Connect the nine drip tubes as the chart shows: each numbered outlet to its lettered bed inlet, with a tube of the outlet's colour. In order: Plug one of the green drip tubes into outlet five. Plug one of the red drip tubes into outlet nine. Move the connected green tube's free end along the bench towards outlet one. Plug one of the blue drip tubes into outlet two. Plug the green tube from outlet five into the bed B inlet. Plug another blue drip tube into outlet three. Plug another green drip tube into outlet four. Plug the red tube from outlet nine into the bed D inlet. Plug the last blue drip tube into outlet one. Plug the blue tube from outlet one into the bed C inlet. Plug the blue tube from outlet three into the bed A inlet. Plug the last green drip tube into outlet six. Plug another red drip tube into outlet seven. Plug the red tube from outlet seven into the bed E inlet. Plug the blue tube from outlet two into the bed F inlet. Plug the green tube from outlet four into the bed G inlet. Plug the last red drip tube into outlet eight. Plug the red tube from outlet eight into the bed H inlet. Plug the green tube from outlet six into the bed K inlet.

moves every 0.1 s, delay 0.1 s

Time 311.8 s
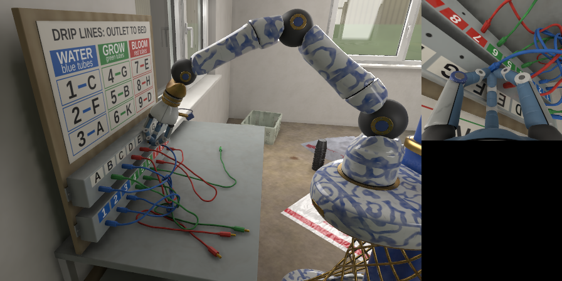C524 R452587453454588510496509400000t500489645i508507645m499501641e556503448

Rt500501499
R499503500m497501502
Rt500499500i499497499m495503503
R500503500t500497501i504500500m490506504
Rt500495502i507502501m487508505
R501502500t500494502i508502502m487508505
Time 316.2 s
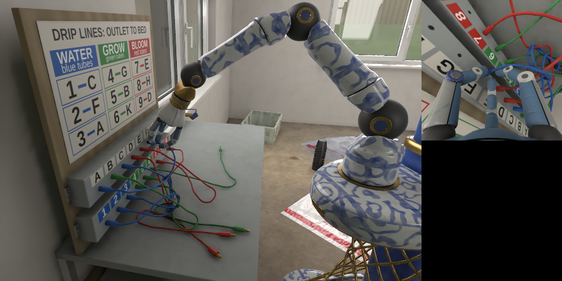C524 R456588451451587511515520403021t500480646i514509646m484509646e560499448

Rt500499500i507501501
R501500500t500502500i506501502
Rt500503500
hold
hold
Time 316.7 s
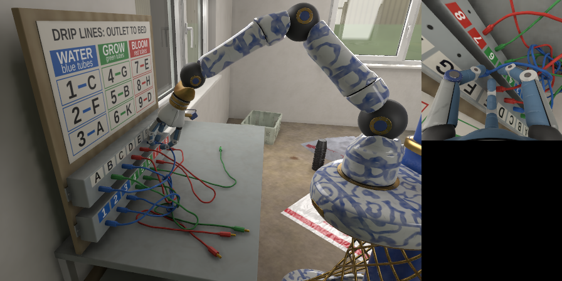C524 R456588452451587510515520403024t500480647i518510647m484509647e560499449

R503492499t500498500i506502501m497502500
R506484498t500495500i508503501m495503500
R511481497497504500500
R515482496494510499500i506502500
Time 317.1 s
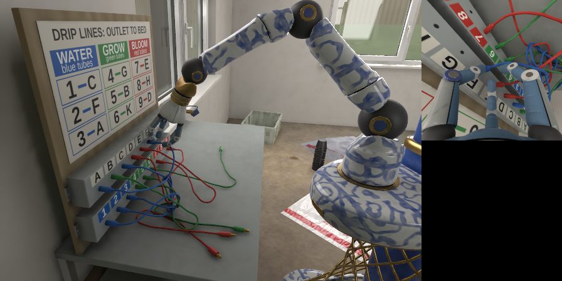C524 R459583451451587510513519403034t500476647i524513648m480511647e564496448

R520483493490517499500i500500499
R525484490487523499500i496499499
R528486489485529498500t500501500
R528489488483532497500i496499500
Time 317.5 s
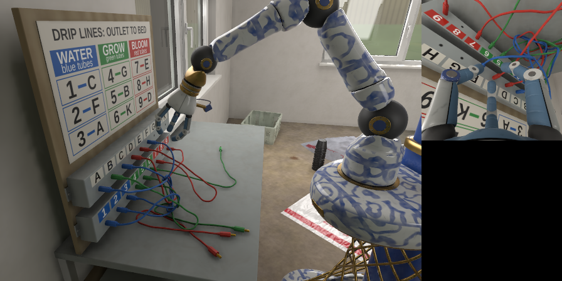C524 R469576447455589510481501402034t500475647i523513647m479512647e572489443

R527494486483534497500
R525497484484534497500
R522500483485534497500
R520503484485535496500
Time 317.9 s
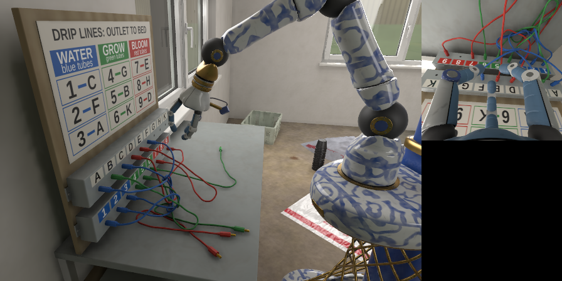C524 R480575440463592508436480426032t500476647i521512647m479512647e578483435

R519505484486535496500
R518506483487535497500
R517508482487535497500
R516508482488536496500
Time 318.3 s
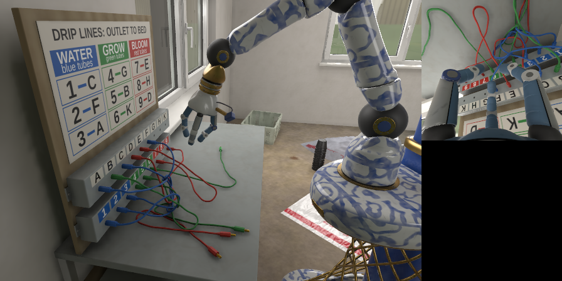C524 R489578433470595506407473473032t500476647i521512647m479512647e579482430

R514509483489536496500
R514509483490536496500
R515509483490536496500e499499494
R515509482491537496500e499499495
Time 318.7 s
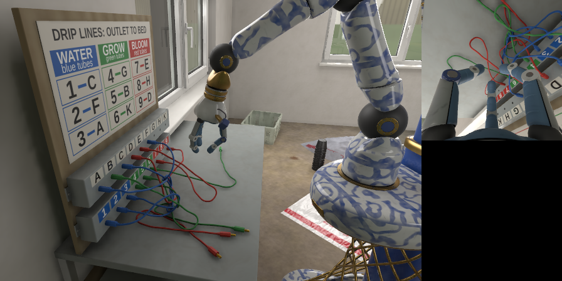C524 R495582425479598505407478529032t500476647i521512647m479512647e579481426

R515510482492537496500
R515510481493537496500
R516510481493537496500
R517510481494537495500
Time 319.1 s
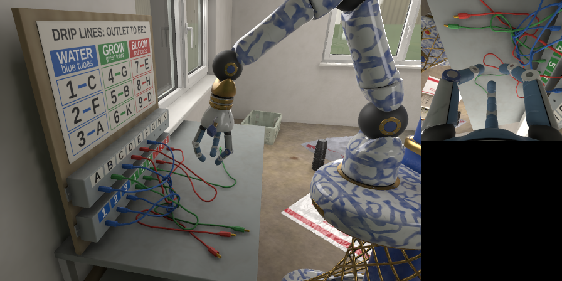C524 R502586417486599503436489576032t500476647i521512647m479512647e579481422

R517511480495537495500
R518513479495537495500
R518515479496537495500
R518517479497535495500
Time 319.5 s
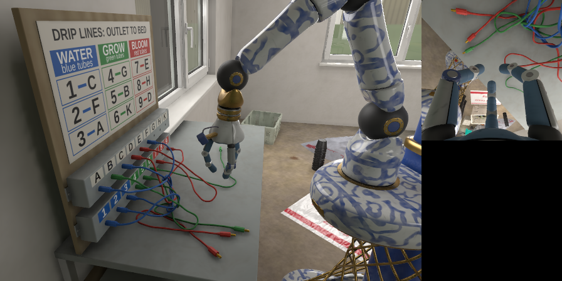C524 R510592408495600501485498599032t500476647i521512647m479512647e578481418

R516519481498529496500
R513520484499523497500
R510521488500515498500
R508524490500508499500
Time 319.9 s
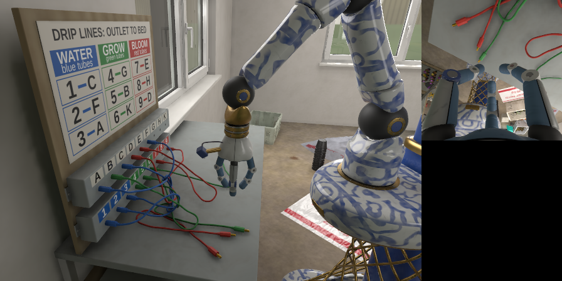C524 R516601401500600500520500598032t500476647i521512647m479512647e574483413

R507529492
R506532493
R504528495500500500500
R502519497
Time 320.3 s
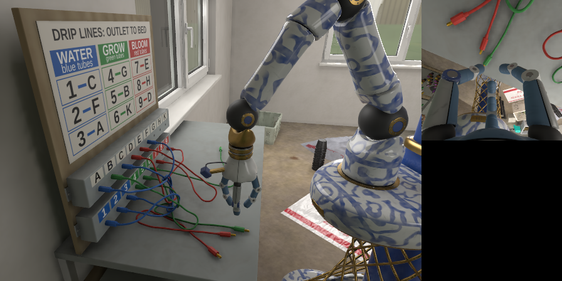C524 R518614398500600500523500597032t500476647i521512647m479512647e567488410

R501509498
R501503499
hold
hold
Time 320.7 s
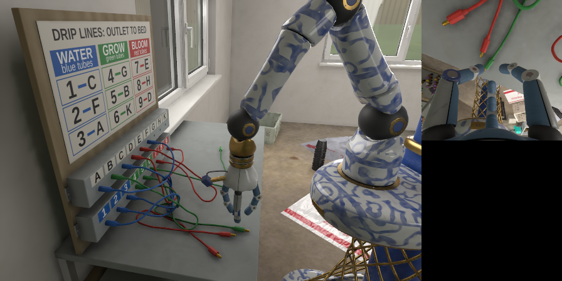C524 R518616397500600500523500597032t500476647i521512647m479512647e566489410

R499508501t500502500i498499500m502499500
R499516502500499500500t500506498i493496497m506496498e488509503
R499521502500498500500t500501500i498499500m502499500
R500522502500497500500
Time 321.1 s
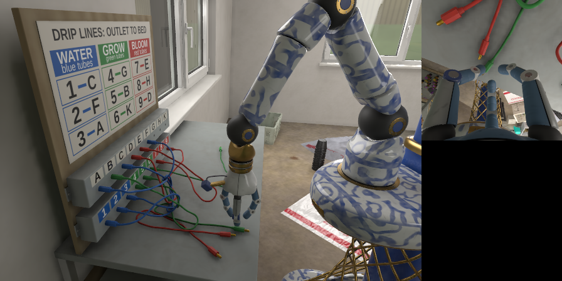C524 R518622398500600500521500598024t500480646i517510646m482510646e562492410

R500520501
R500515500500499500500t500503500i498499500m502499500
R500508499t500505500i496497500m504498500
R500504499t500505500i496497500
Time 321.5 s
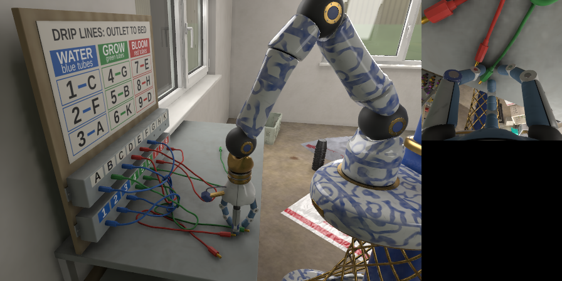C524 R518628398500600500519500598024t500480647i517510646m483510646e558495409

R500504500500500500500t500505500i496497500m504498500
R501503501t500505500i496497500m504498500
R501500501t500505500i496497500m504498500
R501496501t500500499i496497500m500499500
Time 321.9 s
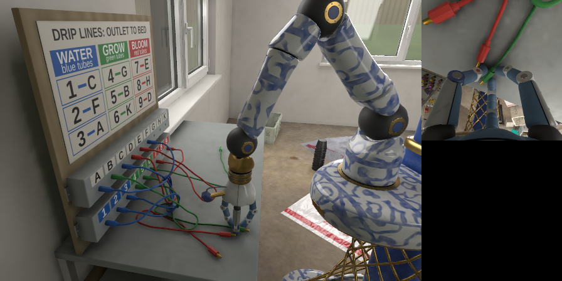C524 R518627397500600500519501598016t500483647i513508647m487509647e558495409

R500491501i495497500m499500500
R500487500t500506497i494496497m506496497
R500488500t500516494i486491491m516490491
R500491500t500522490i479487484m523486485
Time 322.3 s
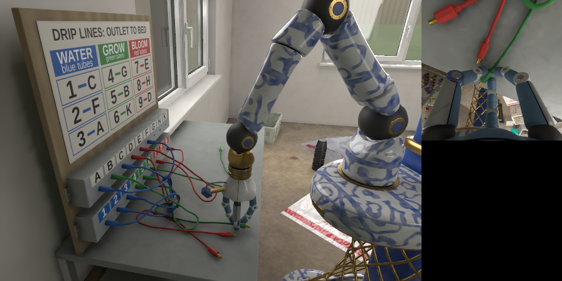C524 R518623398500600500519500598010t500484646i509507646m490507645e561493410

Ri480487484
Rm517487487
Rt500518490i482486485
Rm517486486
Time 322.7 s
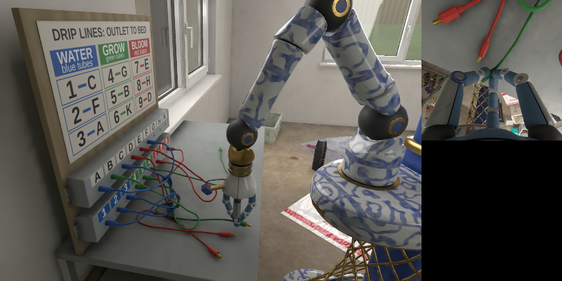C524 R518622398500600500519500598005t500487646i506507645m494507644e562492410

hold
Rt500519489i481486484m518486485
R500499501500499500500t500520489i480485484m518485485
R502497505500498500500i480485483m519485484
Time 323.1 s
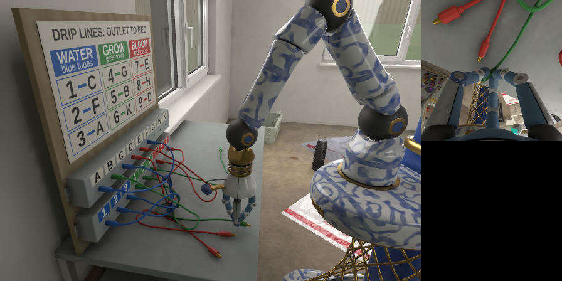C524 R518622398500600500518500598005t500487646i506507645m494507644e562492410

R504496509500497499500
R505495512501495499500
R505495513501494499500
R505494515501494499500
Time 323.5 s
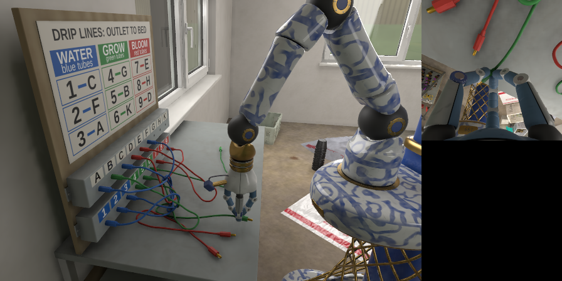C524 R520620402501600501512499599005t500488646i506507645m494508644e563490413

R505494517501493499500
R505494518501491499500
R505493519502489499500
R504492520502488499500
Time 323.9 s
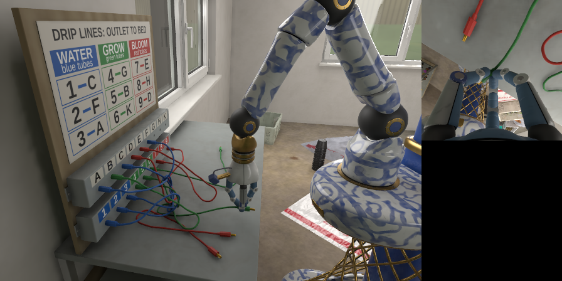C524 R522617410502600503499497600005t500488646i505507645m494508644e566488417

R504493521502487498500
R504493522502486498500
R504492524502484498500
R504491526502483497500
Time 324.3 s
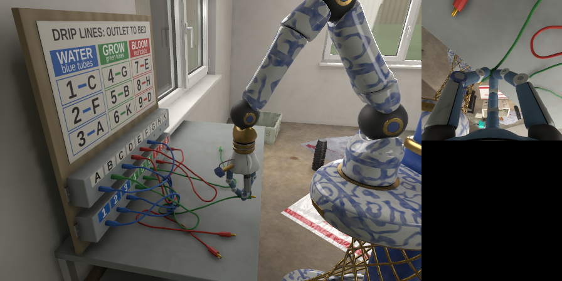C524 R524614420503600506477495597005t500488646i505507645m494508644e569486421

R503491527502481496500
R501490527502480496500
R500489528502479496500
R500488529502478496500
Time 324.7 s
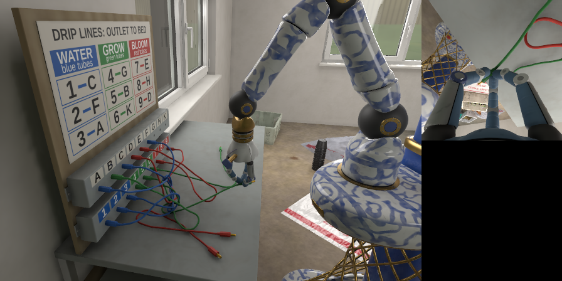C524 R524610432507599510449494586005t500488646i505507645m494508644e572485426

R499486530502477495500
R496484530502477495500e506498514
R494482531502477495500
R493480533502477494500
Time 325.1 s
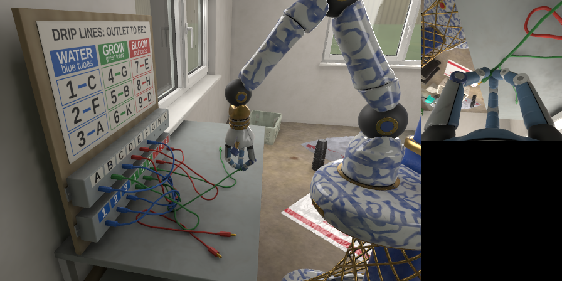C524 R523603446509598516423497564005t500488646i505507645m494508644e575484432

R492479533502477494500
R491478532501479494500
R491479531501482495500
R493484524501488496500
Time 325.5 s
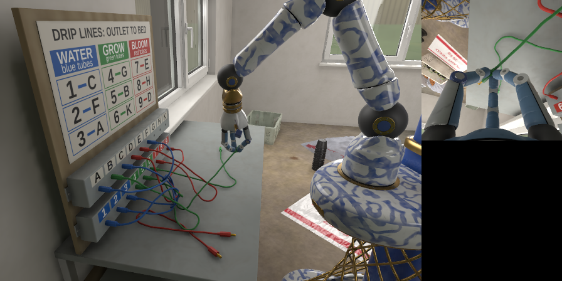C524 R520594460512597520407504537005t500488645i505507645m494508644e576484436

R495489517501493498500
R497494509501496499500
hold
hold
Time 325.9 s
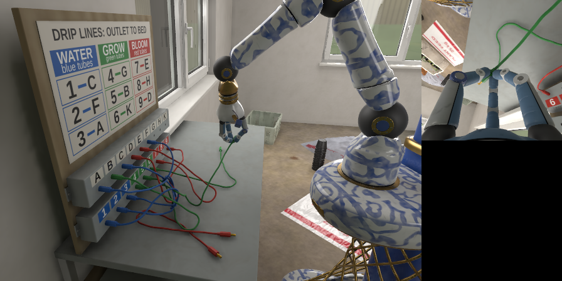C524 R519591464513597522405505530005t500488645i505507645m494508644e576484437

hold
hold
R494497501m520485483
R488493502499498500500
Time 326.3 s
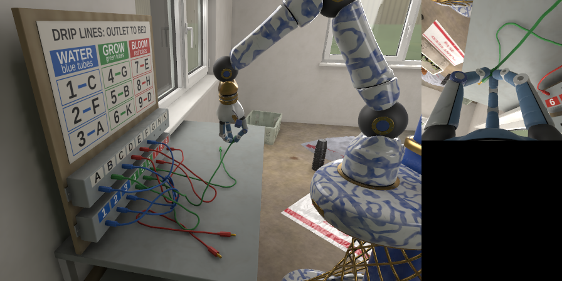C524 R518590464513597522405505531005t500488645i505507645m494508644e576485437

R484492503498493499500
R483491504497488499500
R482491504496483499500
R481490504495478499500
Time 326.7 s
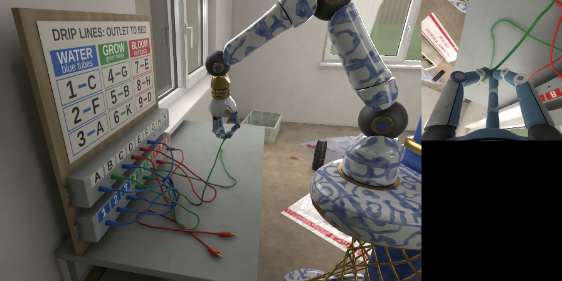C524 R510586466511597520401508514005t500488645i505507645m494508644e573486439

R479489505495473499500
R477489505495470499500
R475490504495466499500
R474492503494463499500
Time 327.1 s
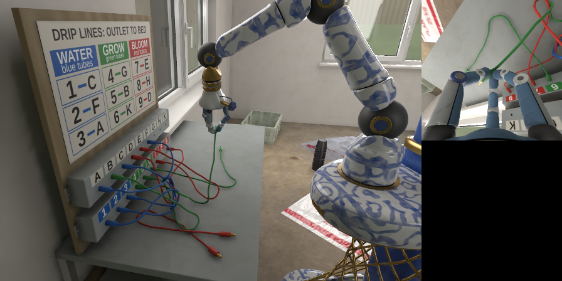C524 R500582468505599516405510469005t500488645i505507645m494508644e571489444

R474494502495462500500t500518490m519484484e494512518
R473495501496461501500
R473497499496461502500
R472500497497461502500
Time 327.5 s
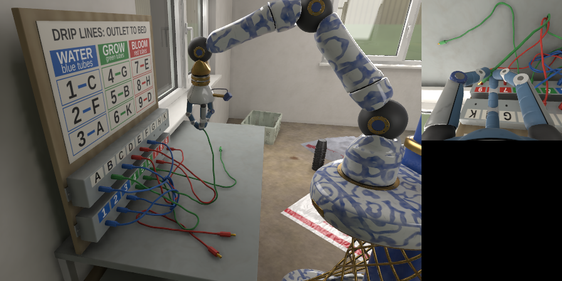C524 R488580468497599510437506422005t500488645i505507645m494508644e567495451

R471503496498461502500
R469505496499462503500
R470506496499467504500
R472507496500474503500
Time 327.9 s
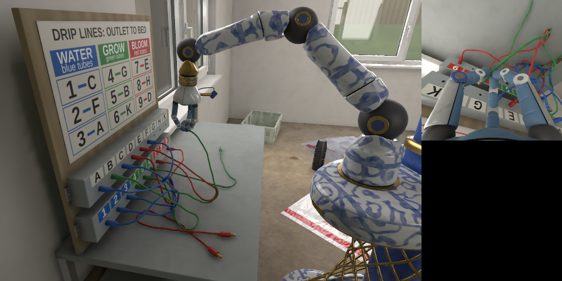C524 R475582466490599504487503401005t500488645i505508645m494508644e561504456

R475510496500484502500
R477512498500493501500
R481513500500498501500
R486514502
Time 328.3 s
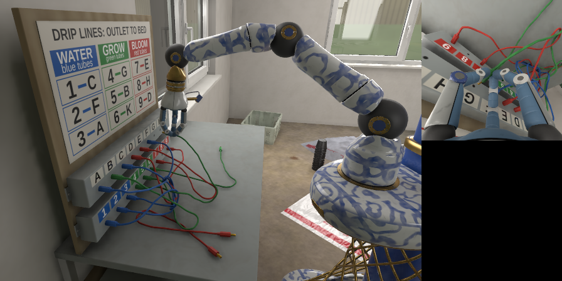C524 R465587465489599502502502400005t500488645i505508645m494508644e552513456

R493509501
hold
R500499500
hold
